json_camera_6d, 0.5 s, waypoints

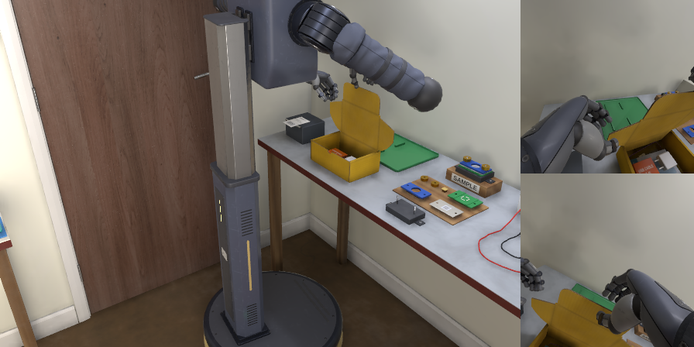R 342 -310 1796, 11 66 75, 81 -50 32, 28, tips 15 26 124, 21 68 125, 4 68 125, -12 69 121, -27 71 109. L 259 -288 1986, 41 89 -19, -85 29 -45, 30, tips 15 -24 125, 21 -70 126, 4 -70 125, -12 -70 122, -27 -72 109. Base. Camera 911, -4 -88 -48
{"right": {"position": [0.342, -0.310, 1.796], "rotation": [-0.581, -0.567, 0.584, 0.807, -0.496, 0.322], "gripper": 0.028, "thumb": [0.015, 0.026, 0.124], "index": [0.021, 0.068, 0.125], "middle": [0.004, 0.068, 0.125], "ring": [-0.012, 0.069, 0.121], "little": [-0.027, 0.071, 0.109]}, "left": {"position": [0.259, -0.288, 1.986], "rotation": [0.346, -0.342, -0.874, -0.846, 0.289, -0.448], "gripper": 0.030, "thumb": [0.015, -0.024, 0.125], "index": [0.021, -0.070, 0.126], "middle": [0.004, -0.070, 0.125], "ring": [-0.012, -0.070, 0.122], "little": [-0.027, -0.072, 0.109]}, "base": [0.000, 0.000, 0.000]}

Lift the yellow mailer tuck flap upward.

{"right": {"position": [0.347, -0.285, 1.821], "rotation": [-0.575, -0.567, 0.590, 0.811, -0.491, 0.318], "gripper": 0.028, "thumb": [0.015, 0.025, 0.124], "index": [0.021, 0.069, 0.125], "middle": [0.004, 0.068, 0.125], "ring": [-0.012, 0.069, 0.121], "little": [-0.028, 0.071, 0.109]}, "left": {"position": [0.259, -0.287, 1.985], "rotation": [0.346, -0.340, -0.875, -0.847, 0.289, -0.447], "gripper": 0.030, "thumb": [0.015, -0.025, 0.125], "index": [0.021, -0.070, 0.126], "middle": [0.004, -0.069, 0.125], "ring": [-0.012, -0.069, 0.122], "little": [-0.027, -0.072, 0.109]}, "base": [0.000, 0.000, 0.000]}
